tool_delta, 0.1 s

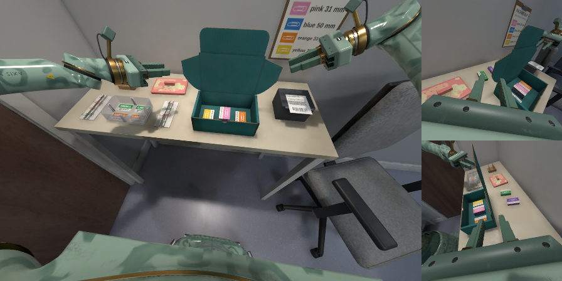R 263 234 446, -83 53 17, 21 1 98, 31. L -157 254 457, 76 28 58, 61 0 -80, 30. Base. Camera 434, 0 83 56, 100 0 0

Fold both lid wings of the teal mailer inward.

R500500500 L510498505480493508500 B500500500
